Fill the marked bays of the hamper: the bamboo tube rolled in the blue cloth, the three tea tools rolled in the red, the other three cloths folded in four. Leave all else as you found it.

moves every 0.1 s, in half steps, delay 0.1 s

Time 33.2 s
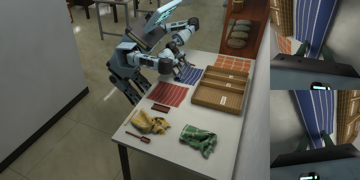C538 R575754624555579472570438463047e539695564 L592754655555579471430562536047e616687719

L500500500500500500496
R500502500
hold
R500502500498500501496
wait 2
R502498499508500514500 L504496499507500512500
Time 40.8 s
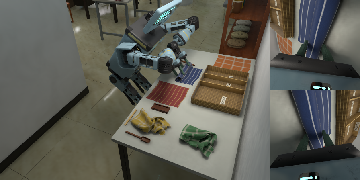C538 R578754622554579472570439463046e538692563 L594754653554580472429561537047e616684721

R502500499517500532500 L502500499517500532500
R500500500517498532500 L502498499517500532500
R500498500517498532500 L502500499517500532500
R502498499517500532500e489498489 L502500499517500532500
R503500501517500532500 L502500499515500533500
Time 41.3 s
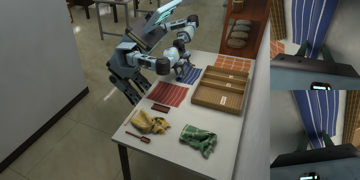C538 R578754622528595485584468456046e534693559 L595754653528595486416532544047e616683726

R503498501516500530500 L504500499514500531500
R501500502519500531500 L502502499516500530500
R502498499519498531500 L501498497516500530500
R502498499518498530506 L501498497515500533500
R503498501516500530500 L501498497515500533500
